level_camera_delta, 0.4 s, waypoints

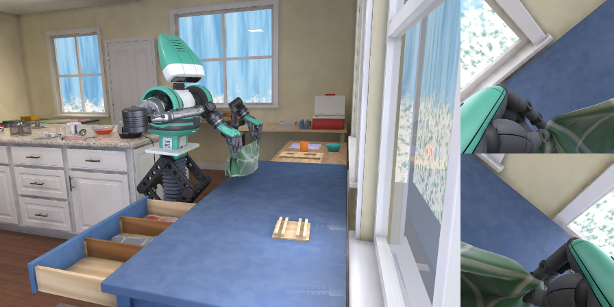R 11 303 1483, 4 100 -1, 95 -4 -32, 0, tips 15 40 126, 25 50 126, 7 52 127, -10 43 56, -22 42 51. L 131 302 1828, 5 100 -1, -95 5 31, 0, tips 20 -48 123, 21 -61 127, 4 -32 115, -10 -43 56, -22 -42 51. Base. Camera 1329, -1 20 98, 100 3 0

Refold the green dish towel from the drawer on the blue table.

R515504486500501499500t506540479i493482492m497479488r500500500l500500500 L519503501500500499500t501465477i498526490r499500501l501500500
